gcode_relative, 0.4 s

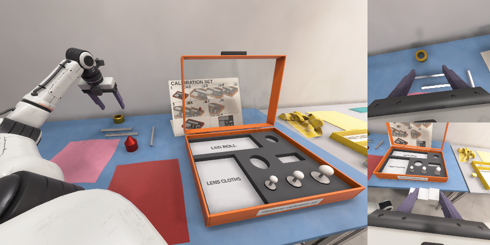R 431 -220 184, 49 54 -68, 74 -67 0, 67. L 297 758 148, 29 36 -89, 78 -62 0, 90. Base. Head 45 30. Camera 134 64 399, 61 61 -50, 71 -71 0

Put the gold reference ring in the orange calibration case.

T1 G91 G1 X0.0 Y0.0 Z0.0 A0.0 B0.0 C0.0 S56.9
T2 G91 G1 X15.6 Y57.9 Z-34.1 A-0.1 B0.2 C5.4 S90.0
